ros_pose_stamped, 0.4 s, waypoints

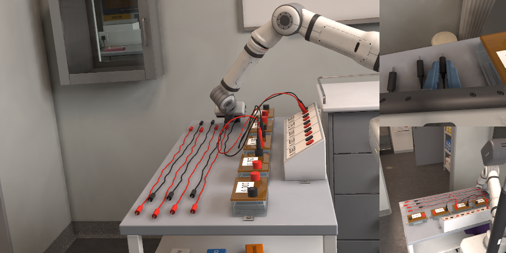R 640 -387 17, -8 -82 -57, -100 9 1, 12. Camera 351 1624 516, 22 -94 -25, -97 -21 -9
pose: {position: {x: 0.6402, y: -0.3867, z: 0.0166}, orientation: {x: 0.599, y: -0.655, z: 0.309, w: 0.343}}
gripper: {position: 0.0124}

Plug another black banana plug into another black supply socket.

pose: {position: {x: 0.6406, y: -0.3838, z: 0.0282}, orientation: {x: 0.599, y: -0.655, z: 0.310, w: 0.342}}
gripper: {position: 0.0001}
